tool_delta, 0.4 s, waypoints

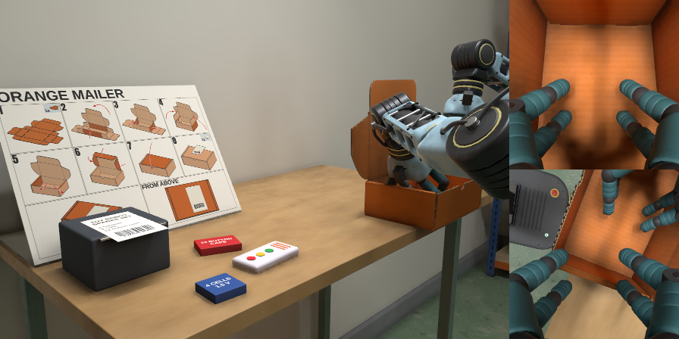R 436 169 981, -18 96 -20, -92 -9 38, 48, tips 18 -32 131, 19 32 131, -19 31 131, -19 -32 131. L 345 249 932, 41 82 40, 70 0 -72, 47, tips 19 32 131, 19 -31 130, -19 -32 131, -19 32 131. Base. Camera 1057, 0 19 98, 100 1 0

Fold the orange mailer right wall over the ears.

R491525508495508546500t500500500i500501500m500500499r500500500 L495501507500500500501t500500500i500500500m500502501r500497501
